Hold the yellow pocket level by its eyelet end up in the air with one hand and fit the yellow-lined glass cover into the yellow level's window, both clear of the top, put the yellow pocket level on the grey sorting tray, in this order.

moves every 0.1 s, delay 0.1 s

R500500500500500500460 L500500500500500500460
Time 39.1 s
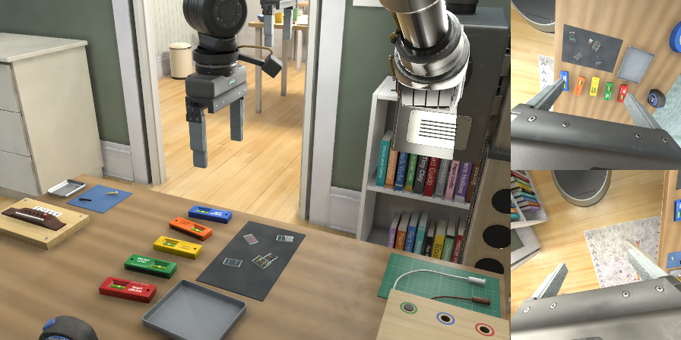C526 R515550541500600500458500409110e583469564 L486572418500600500458500409110e538492384

R500501498499501500460 L500500500500508500460e503493505
R499503494497503499460 L500500500500520500460e505488509
R499508487494507498460 L501499501500536500460
R497512480491510497473 L500499501500549500460
R496516473489513496500 L500500500500557500467e501498501
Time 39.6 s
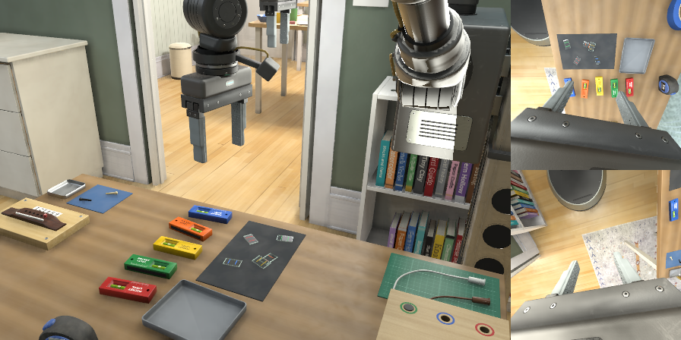C526 R515553536502600493451495413050e580472567 L487572418500600500425500434064e540488387

R495517469488514495500 L499500500500560500500
R495519467487515495500 L500500500500562500500
R495518468487515495500 L500500500500562500500
R495518469486516496500 L501500500500562500500
R494517469486516496500 L501499500500561500500
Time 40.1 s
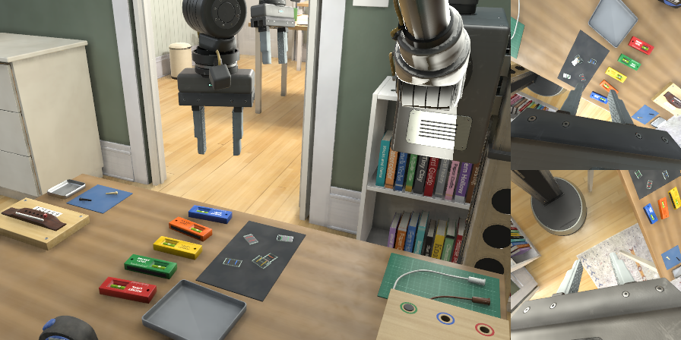C526 R512561521506596472431484430050e568482576 L486573418500600500404500529046e541486389

R494518468486516495500 L501499500500560501500
R494517468487515495500 L500500500500556500500
R494517468487515495500 L498502501500543500500
R494517468487515496500 L496506501500526500500
R493517469486515496500 L491513503500515500500
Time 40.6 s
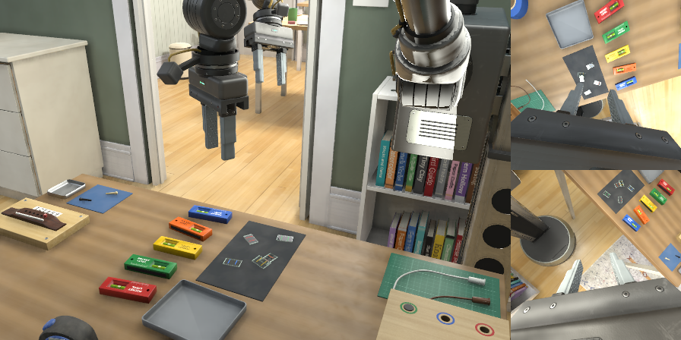C526 R509570506503587451414477455050e558495583 L486573418500600500453500588046e541484391

R493517468486516496500 L486522504500514500500
R493517468486516495500 L481528506500517500500
R493517469487515495500 L479532506500519500500
R493517469487515495500 L478532506500520501500
R493516469487516496500 L479533507500520501500
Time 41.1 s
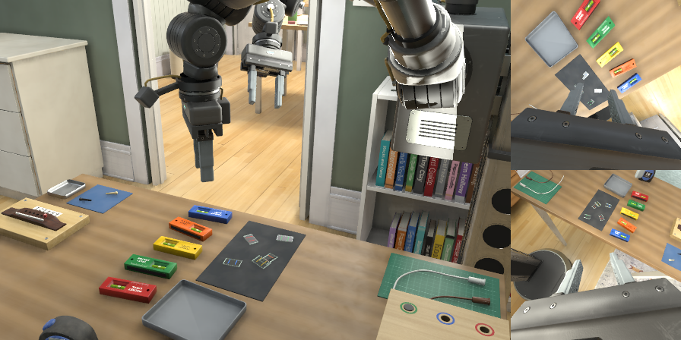C526 R505578490495574433404478483050e549511587 L477586420501600500480501598046e529490394

R493516470487516496500 L478532507501520501500
R492516470486515496500 L478533507501520500500
R492517470486515495500 L478533507500520500500
R492517470486516495500 L478533506500520501500
R492516470487516495500 L479531506500520501500
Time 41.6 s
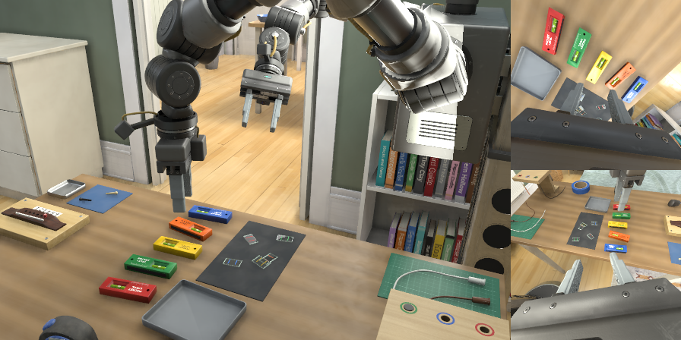C526 R502586476481559422402485513050e543529585 L467602424501600500513500599046e515497401

R492516470487516496500 L480530506500519501500
R492516471487515496500 L484525505500515501500
R493515474488514496500e494533484 L489517504500511500500
R495512479490512497500e496527486 L494509502500506500500
R497508484493509498500e497521488
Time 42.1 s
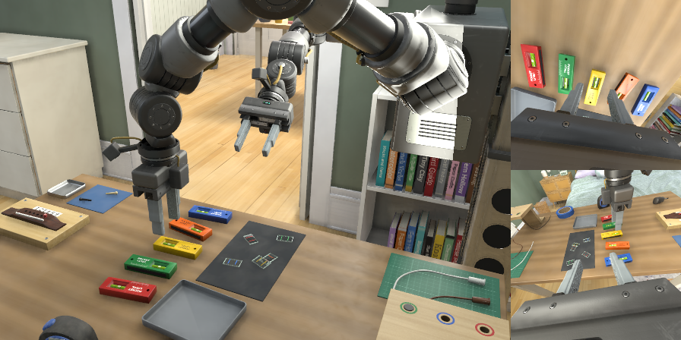C526 R498593463465545418407497538050e539545578 L460613426501600500536500593046e507504407

R498505491496505499500
hold
R499501500499501500500
hold
hold
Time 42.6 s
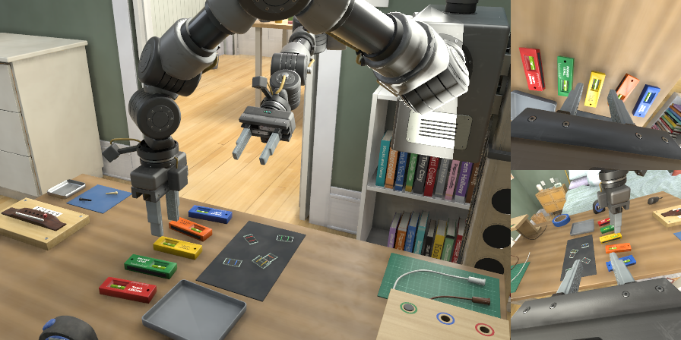C526 R497595460462542418409500542050e539549577 L460613426500600500536500593046e506504407

L500500500500500500493
L500504500
L501510500
L501516500
L501520500
L501520500
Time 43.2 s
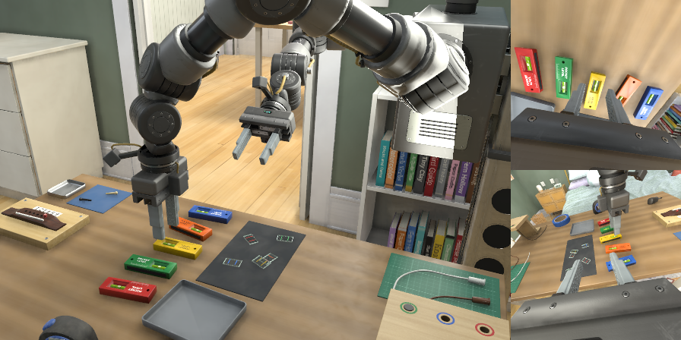C526 R497594460462542418409500542050e539549577 L460617426500600500536500593039e504507407

L501517500
L501512500
L501507501
L500503501
hold
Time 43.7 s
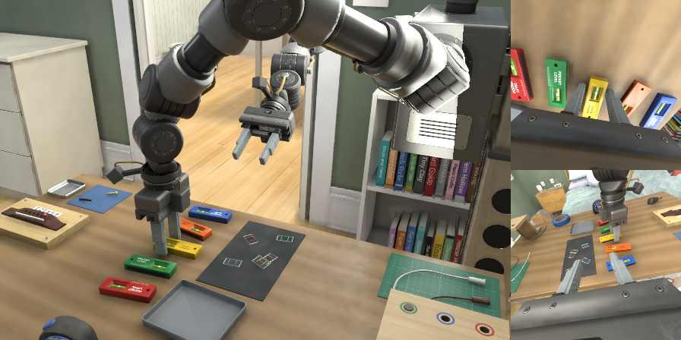C526 R497594460462542418409500542050e539549577 L460624426500600500536500593039e502510407

hold
hold
L500500500500500500461
hold
hold
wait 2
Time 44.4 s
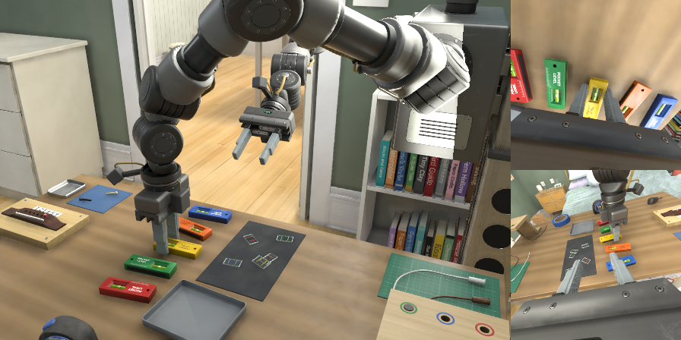C526 R497594460462542418409500542050e539549577 L460624426500600500536500593029e502511407

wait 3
L501495500
L501489500
L502482501500497501500
L504478503500493500500
L507478504500487500500
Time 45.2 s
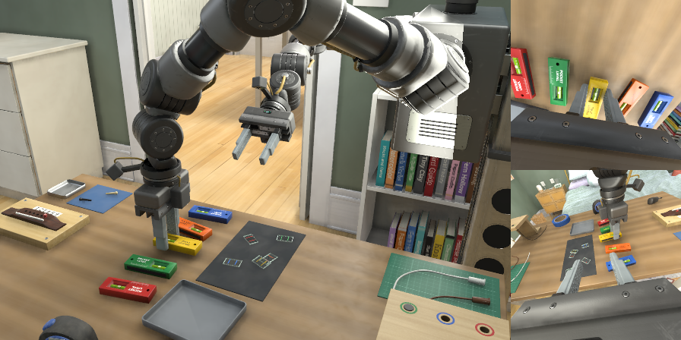C526 R497595460462542418409500542050e539549577 L460620426500600500534500594029e505507406

L509481506500483500500
L511483506500480500500
L511484507500479500500
L511484507500479499500
L512485507500479499500
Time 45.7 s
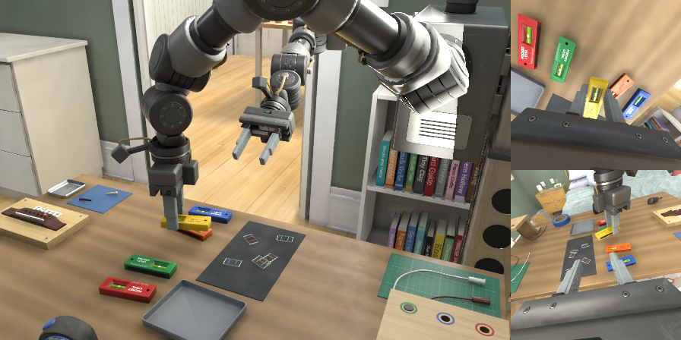C526 R497594460462542418409500542050e539549577 L465611428499600500504500600029e510502403

L512486507500479500500
L514488508500479500500
L515489508500479500500
L516489509500479500500
L516489509500479500500
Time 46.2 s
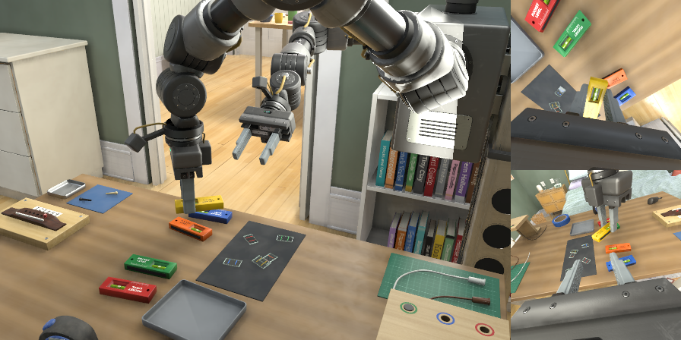C526 R497594460462542418409500542050e539549577 L471605432500600500470500595029e514499400

L515489510500479499500
L515490509500479499500
L515491509500479500500
L516492510500478500500
L517493509500479500500
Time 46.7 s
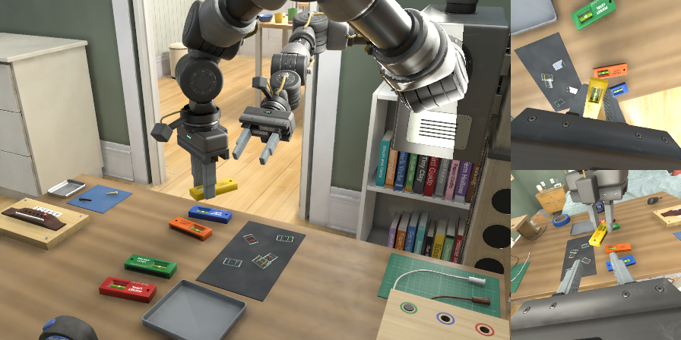C526 R497595460462542418409500542050e539549577 L479600436500600500438500579029e517497399

L517496510500479499500
L517498510500479500500
L516499510500480500500
L516499509501481500500
L513499508501485500500
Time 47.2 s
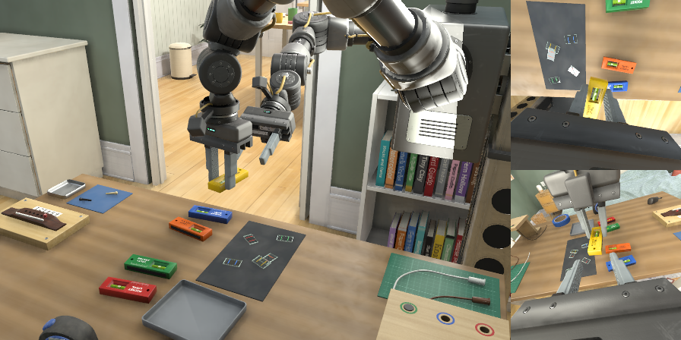C526 R497595460462542418409500542050e539549577 L487599441500600499415500553029e518495398

L509500505500490500500
L504500503500495499500
hold
hold
hold
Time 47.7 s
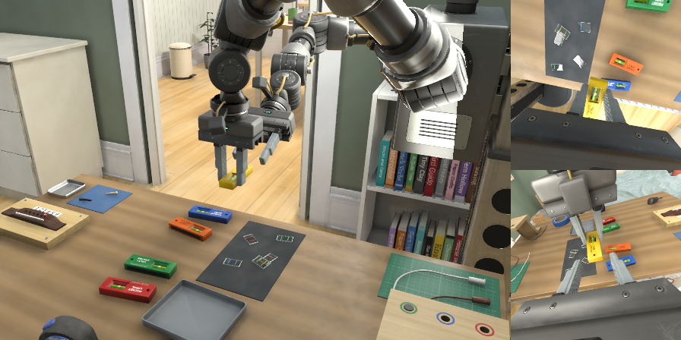C526 R497595460462542418409500542050e539549577 L489599443500600500409500542029e518495399

R499501496500500500494
R497504492
R494508486
R492509482
R492508484
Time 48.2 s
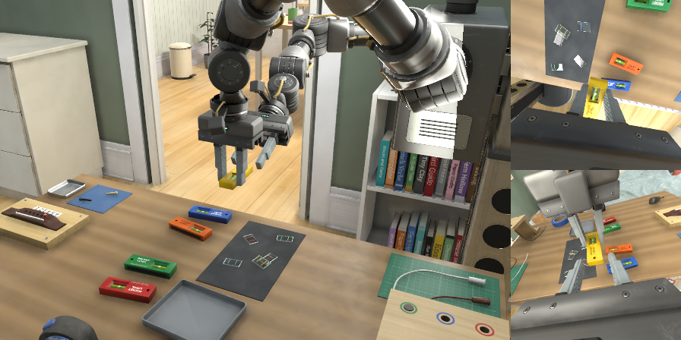C526 R495597456462542418409500542044e539552572 L489599443500600500409500542029e518495399

R495506488
R498503494
R499501498
R500500500
R500500500501500500460
R500500500501500500460
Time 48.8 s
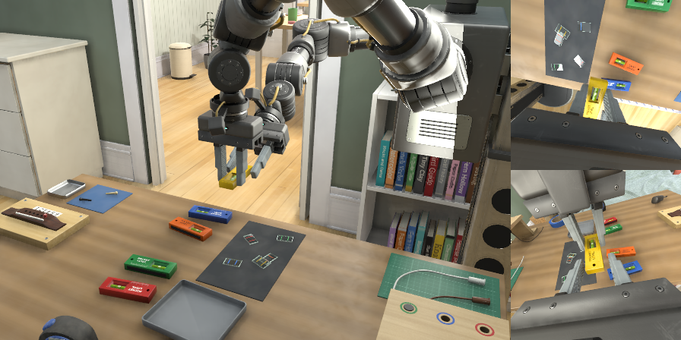C526 R493599452462542418409500542044e539553568 L489599443500600500409500542029e518495399

R500500500500500500460
R501500500500500500460
R499500501500501500470
hold
hold
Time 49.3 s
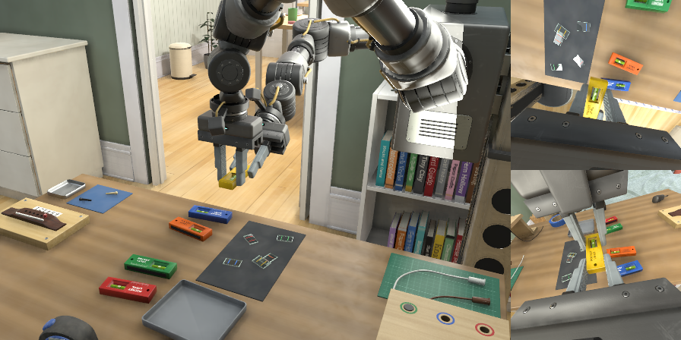C526 R494599452462543418409500542029e539553568 L489599443500600500409500542029e518495398

hold
L501500500500500500515
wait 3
R501499500
hold
hold
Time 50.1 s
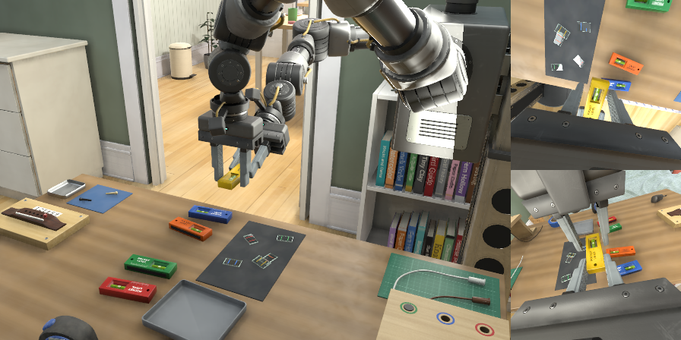C526 R493599452461543418410500543029e539553568 L489599443500600500409500542044e518495398

hold
L500493498
L499487496
L499480493500498500500
L501478489500495500500
L504484485500489499500
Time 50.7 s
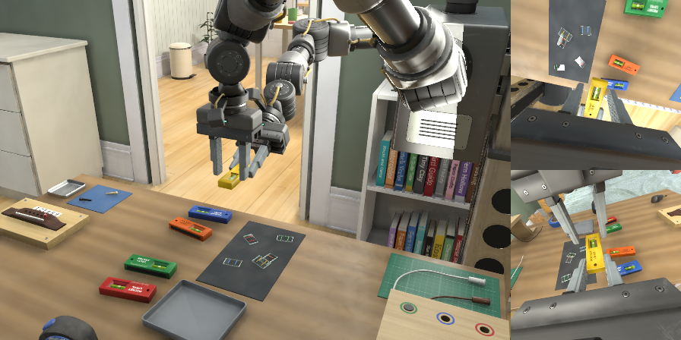C526 R493599452461543418410500543029e539553568 L489592440500600500408500539044e523493396

L507495482500485499500
L510505480500481498500
L511509479500480498500
L512510478500479498500
L513510478500479499500
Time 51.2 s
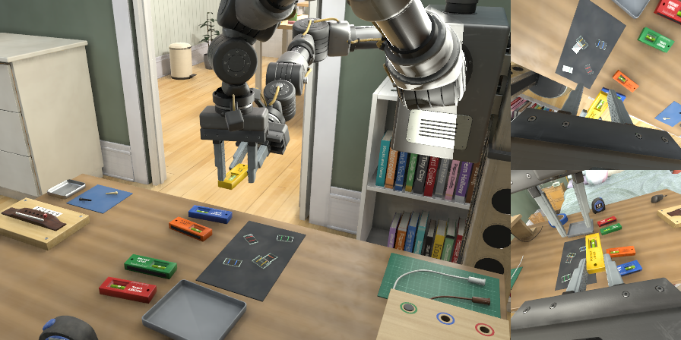C526 R493599452461543418410500543029e539553568 L494593431502600501401502511044e529497387

L512510479499479499500
L512511480499479498485
L510513481500478498500
L509516484500478498500
L507519488500479498500
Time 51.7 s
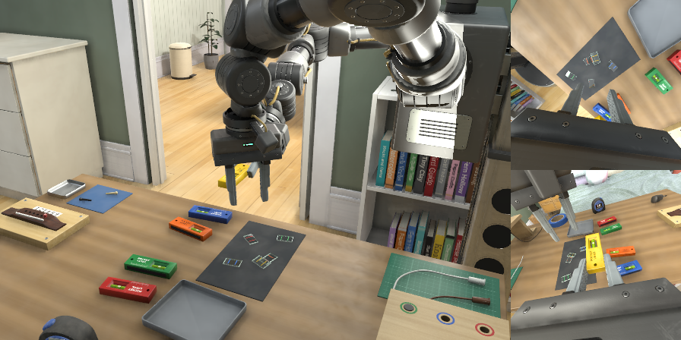C526 R493599452461543418410500543029e539553568 L499599421504600503403505475044e534505377

L506523491500479498500
L504524493500479499500
L504525493500479499500
L504525494500481499500
L504525494500483499500
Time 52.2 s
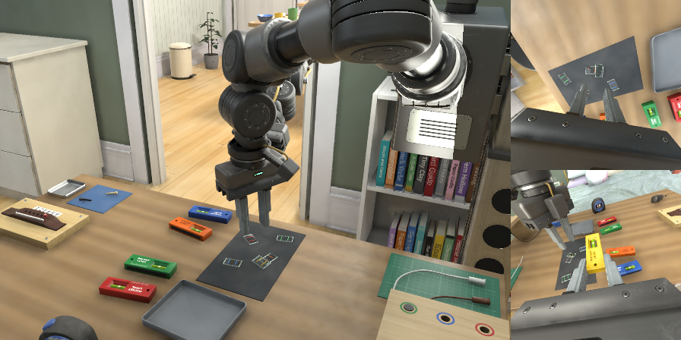C526 R493599452461543418410500543029e539553568 L501611417506600505418507444029e533515372

L503523496500487499500
L502520498500492499500
L501515499
L500511500
hold
